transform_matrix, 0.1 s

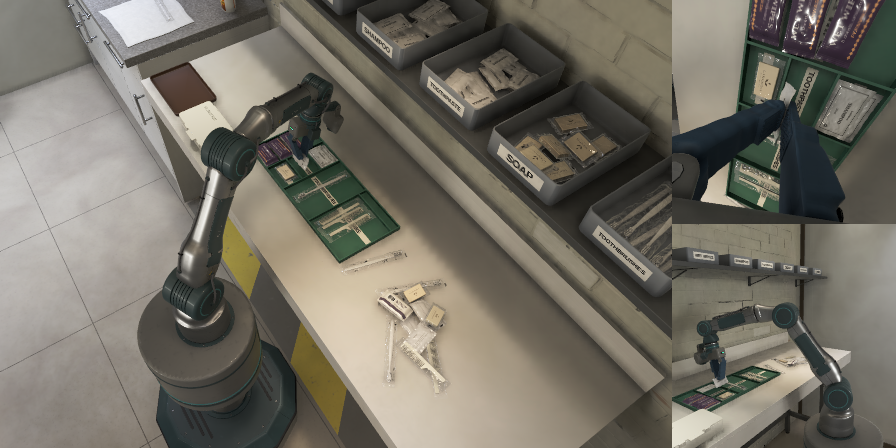R 521 241 71, -25 0 -97, 97 1 -25, 1. Base. Camera -61 -843 1422, 32 49 -81, 84 -55 0
matrix: -0.012 0.968 -0.251 0.521 1.000 0.011 -0.004 0.241 -0.001 -0.251 -0.968 0.071; gripper: 0.001
base: 0.000 0.000 0.000

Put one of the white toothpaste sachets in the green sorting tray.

matrix: -0.012 0.958 -0.286 0.526 1.000 0.014 0.006 0.255 0.010 -0.286 -0.958 0.047; gripper: 0.002
